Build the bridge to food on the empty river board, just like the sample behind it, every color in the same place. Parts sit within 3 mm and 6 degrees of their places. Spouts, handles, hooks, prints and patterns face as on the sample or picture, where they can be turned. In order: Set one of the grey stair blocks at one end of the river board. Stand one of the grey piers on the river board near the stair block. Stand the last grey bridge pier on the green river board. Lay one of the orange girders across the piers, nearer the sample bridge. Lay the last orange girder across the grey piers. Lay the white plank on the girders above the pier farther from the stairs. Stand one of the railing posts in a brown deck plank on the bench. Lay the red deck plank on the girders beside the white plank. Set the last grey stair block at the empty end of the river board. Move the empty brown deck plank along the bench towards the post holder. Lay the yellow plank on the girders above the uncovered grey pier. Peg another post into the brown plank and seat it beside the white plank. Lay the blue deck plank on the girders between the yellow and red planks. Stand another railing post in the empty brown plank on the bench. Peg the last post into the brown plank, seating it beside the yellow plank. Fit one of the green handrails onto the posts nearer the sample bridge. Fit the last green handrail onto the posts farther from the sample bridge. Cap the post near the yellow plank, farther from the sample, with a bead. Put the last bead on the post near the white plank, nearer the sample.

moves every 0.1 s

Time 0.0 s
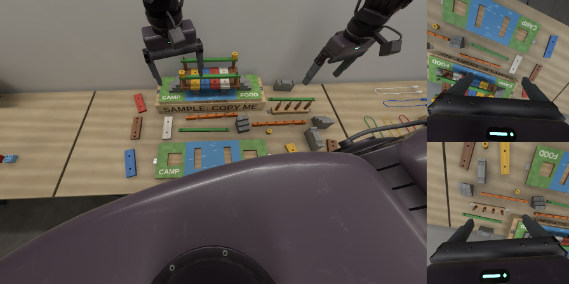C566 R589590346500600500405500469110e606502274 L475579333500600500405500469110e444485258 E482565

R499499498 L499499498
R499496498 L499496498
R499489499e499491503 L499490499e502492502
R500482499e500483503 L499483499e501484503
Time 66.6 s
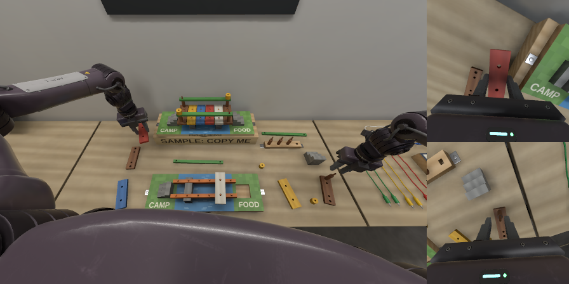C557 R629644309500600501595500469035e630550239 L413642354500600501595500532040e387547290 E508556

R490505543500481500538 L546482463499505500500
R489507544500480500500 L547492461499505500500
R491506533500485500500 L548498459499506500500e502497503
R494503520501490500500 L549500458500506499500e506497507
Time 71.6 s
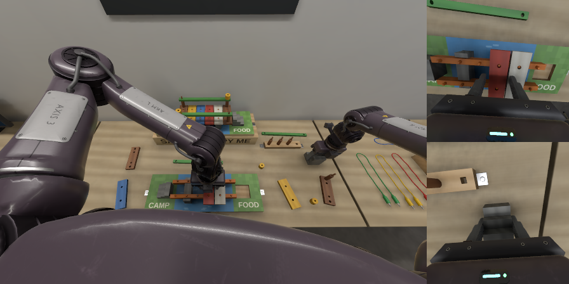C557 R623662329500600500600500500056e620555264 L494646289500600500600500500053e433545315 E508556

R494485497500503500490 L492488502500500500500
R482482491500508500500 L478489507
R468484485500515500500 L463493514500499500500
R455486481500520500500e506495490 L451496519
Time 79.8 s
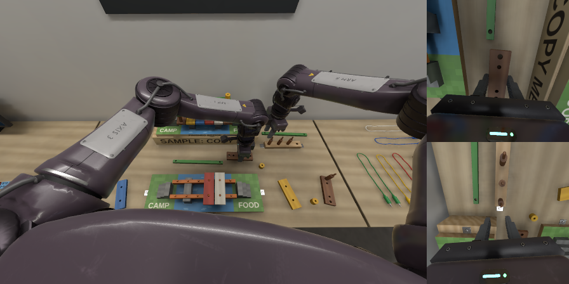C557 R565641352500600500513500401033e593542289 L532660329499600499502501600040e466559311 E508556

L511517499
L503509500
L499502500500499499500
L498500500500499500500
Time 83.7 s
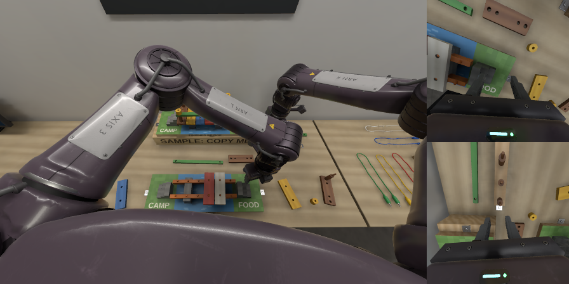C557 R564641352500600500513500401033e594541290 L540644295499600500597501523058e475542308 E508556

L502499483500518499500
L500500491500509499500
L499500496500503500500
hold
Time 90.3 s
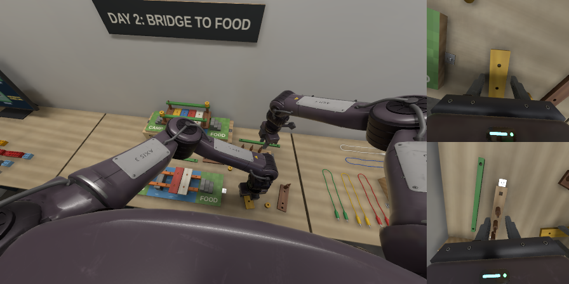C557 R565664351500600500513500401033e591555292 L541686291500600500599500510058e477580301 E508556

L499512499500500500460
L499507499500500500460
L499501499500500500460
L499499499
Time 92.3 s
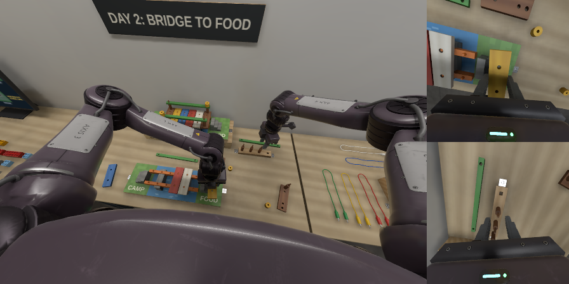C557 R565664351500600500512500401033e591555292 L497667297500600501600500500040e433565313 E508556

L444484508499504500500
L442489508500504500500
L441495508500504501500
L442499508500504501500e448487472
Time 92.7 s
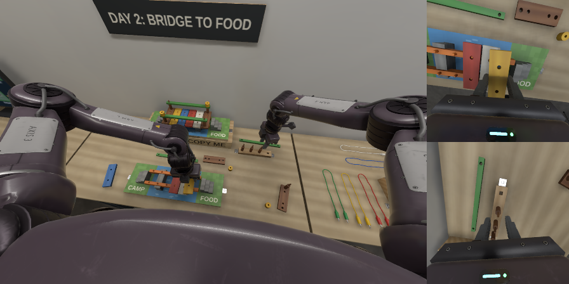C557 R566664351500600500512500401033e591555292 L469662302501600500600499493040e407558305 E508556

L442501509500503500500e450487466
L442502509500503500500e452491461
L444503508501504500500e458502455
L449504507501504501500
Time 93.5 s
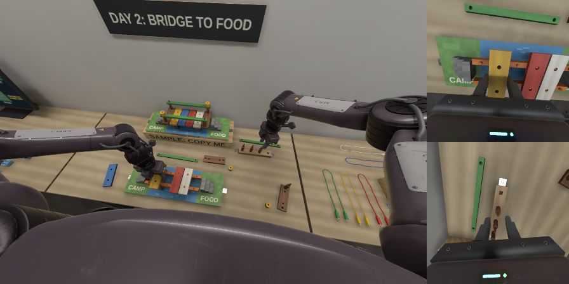C557 R566664351500600500512500401033e592555292 L434666308501600500599499486040e379555277 E508556

hold
hold
hold
hold
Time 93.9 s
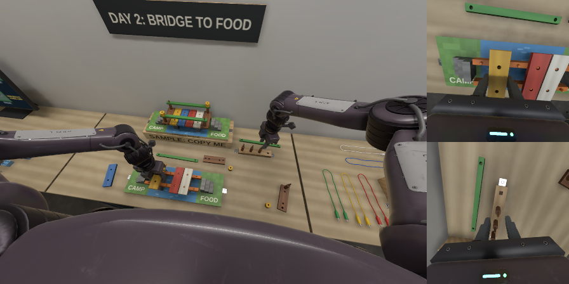C557 R566664351500600500512500401033e591555292 L433667307500600500599500486040e379556277 E508556

hold
L502500500
R502500499 L503500500
L503499499
R501499498
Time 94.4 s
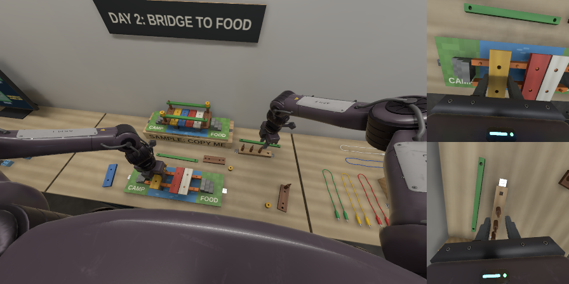C557 R566664351500600500512500401033e591555292 L434667308500600500599500486040e379556278 E508556

hold
hold
L500500499500501500500
L500501498
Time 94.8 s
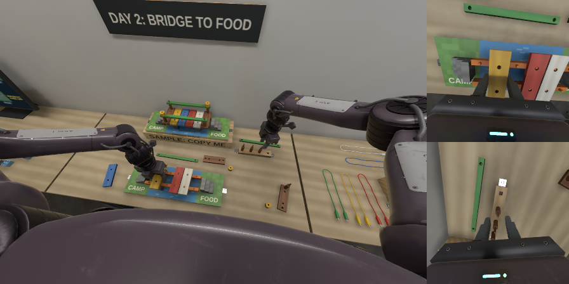C557 R566664351500600500512500401033e592555292 L434667308500600500599500485040e379556278 E508556

L500503497
L500504498
L500504499
L501504499
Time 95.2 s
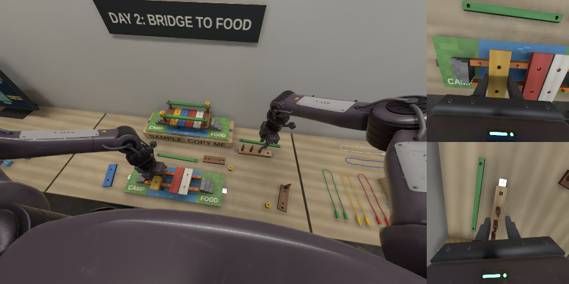C557 R566664351500600500512500401033e592555292 L434669307500600500599500485040e380556278 E508556

L501504499
L501504499e502506502
L500503498e500505500
L500501498e499502500
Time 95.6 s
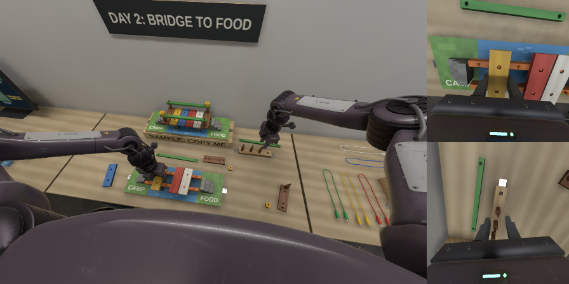C557 R566664351500600500513500401033e592555292 L434671307500600500599500485040e380558278 E508556

hold
hold
hold
R501507498 L501500499500500500513
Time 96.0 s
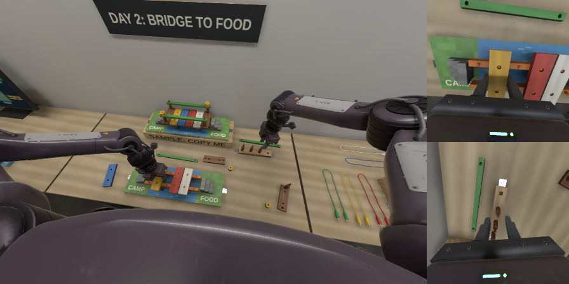C557 R566664351500600500512500401033e592555292 L434671307501600500599499485040e380558278 E508556

R501514498
R501518499
R500519499
R500519499
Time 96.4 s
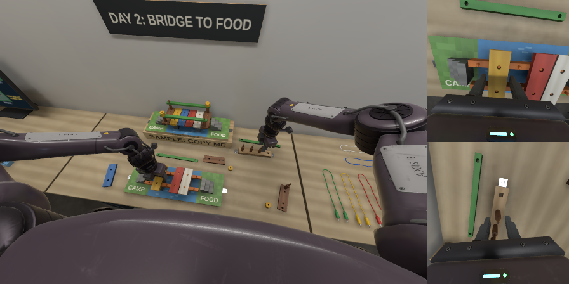C557 R566672351500600500512500401033e589560293 L434671307500600500599499485051e380558278 E508556

R501519499 L500499499
R500517498
R501513498500500500467
R501507499
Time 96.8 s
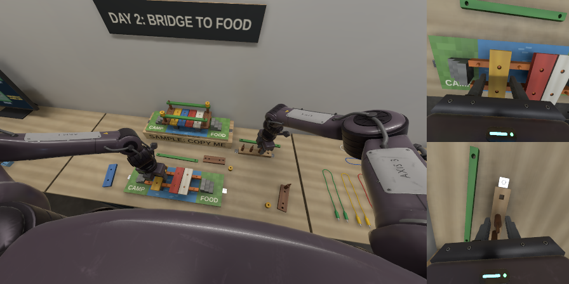C557 R566680351500600500512500401033e586565293 L434671307501600500599499485053e380558278 E508556

hold
hold
hold
hold
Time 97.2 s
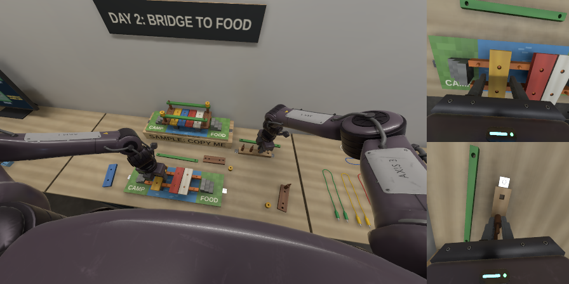C557 R566680351500600500513500401014e586566293 L434671307501600500599499485053e380558278 E508556

R501498498 L501498499
R501493498 L501492499
R501487498 L500485500500500500505
R501484495 L499484507500501500500
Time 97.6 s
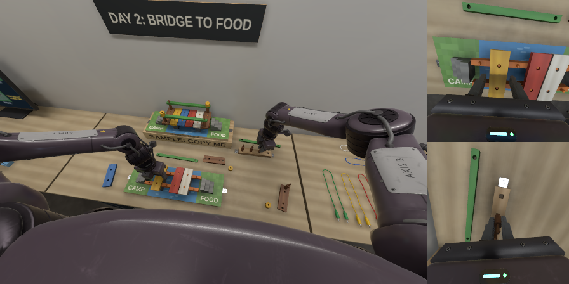C557 R566676351500600500513500401014e587564293 L434667308501600500599499485053e379557277 E508556

R503485489e510487497 L499487517500502500500
R505490475 L497492532500503500500
R508494461 L496496544500504500500
R511498451 L495502550500505501500
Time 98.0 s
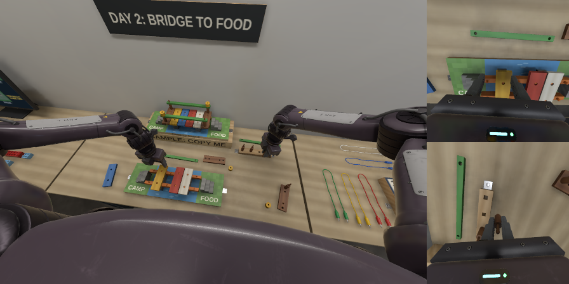C557 R569672338500600500513500401014e598558288 L432664324501600499598499480058e382556281 E508556

R512501444 L495505552501506501500
R513501441e535502467 L495508548501505500500e525502530
R512501440 L496509542501504500500
R511501440e530506461 L497507531501503500500
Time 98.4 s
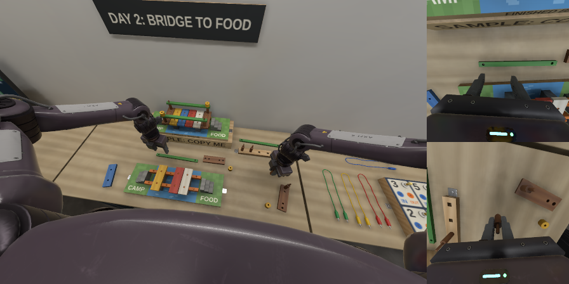C557 R574673312500600500512500401015e614557273 L429669344501600500596499472058e391557293 E508556

R511501440e527505459 L498505519501502500500
R512501441e523502459 L498501508
R511502442e520504456 L499500501
R510503448e516506456
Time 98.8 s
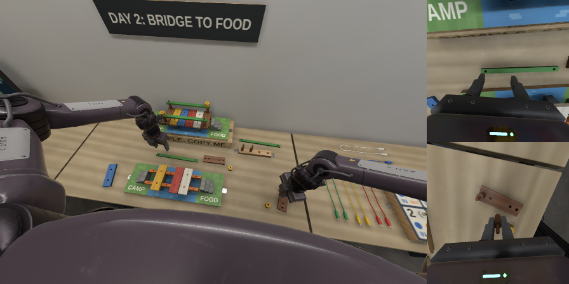C557 R579674287500600500513500401015e626559253 L429670348501600500596500471058e394558296 E508556

R509504457
R506507472
R503508485
R501505494
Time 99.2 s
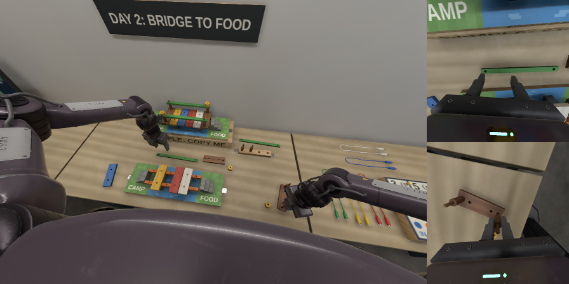C557 R581677277500600500513500401015e629560242 L429670349500600501596500471058e394558297 E508556

hold
hold
hold
hold
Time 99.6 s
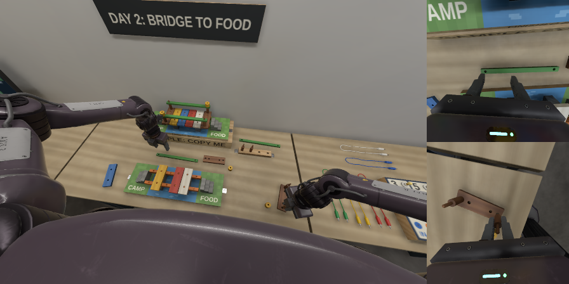C557 R581677276500600500513500401015e629560241 L429670348500600501596500471058e394558296 E508556

hold
R499500500 L499499499
hold
L499499499
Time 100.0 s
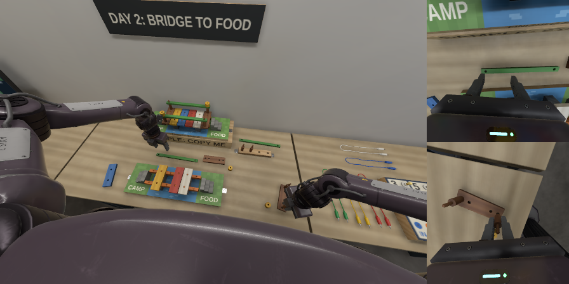C557 R581677277500600500513500401015e629560242 L428670348500600501596500471058e394558296 E508556

hold
hold
R499502499
R499504499
R499505500
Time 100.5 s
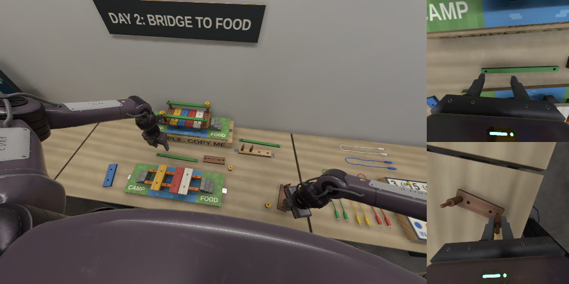C557 R581678277500600500512500401015e629561242 L428670348500600501596500471058e394558296 E508556

R499506500e499507501
R499508499e499507502
R500509498
R500509499
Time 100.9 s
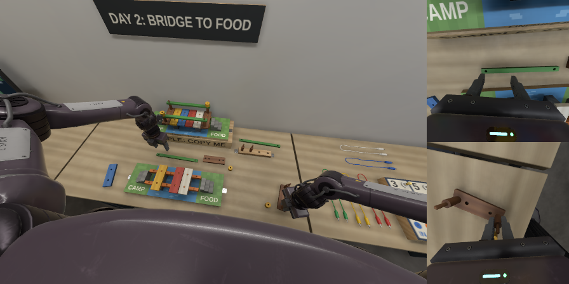C557 R581682277500600500513500401015e628563243 L428670348500600501596500471058e394558296 E508556

R500510499
R500508499
hold
R500504498
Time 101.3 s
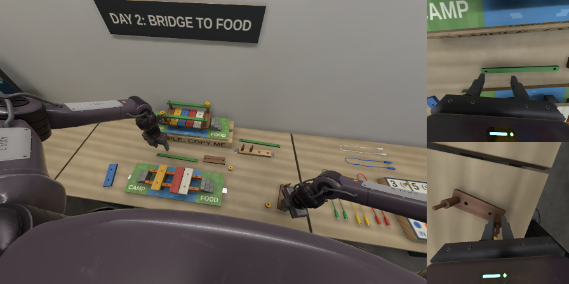C557 R581682277500600500513500401015e628564245 L429670349501600501596500471058e395558297 E508556

R500500498
hold
R500499499
hold
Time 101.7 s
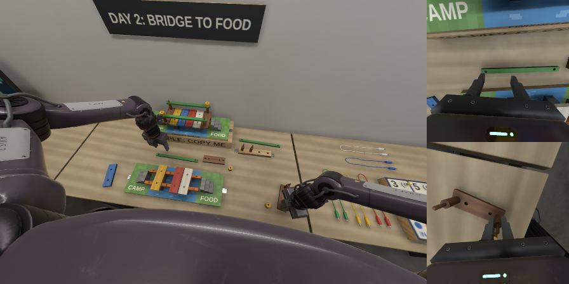C557 R581682277500600500513500401015e628564243 L428670348500600500596500471058e394558296 E508556

hold
R498492499
R495483500
R485476501500499500500
